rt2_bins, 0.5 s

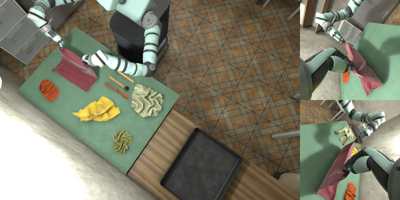R 612 -136 162, 24 11 -96, 4 99 12, 0, tips 14 36 105, 18 44 105, 4 42 106. L 611 79 163, 24 -11 -96, -4 99 -13, 0, tips 11 -46 101, 17 -35 102, 2 -43 108. Base. Camera 797 667 1245, -20 -15 -97, -57 82 -1

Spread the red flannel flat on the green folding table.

0 90 128 90 120 139 129 255 128 128 128 128 128 128 128 128 128 90 129 90 135 139 127 255 128 128 128 128 128 128 128 128 128 128 128 128
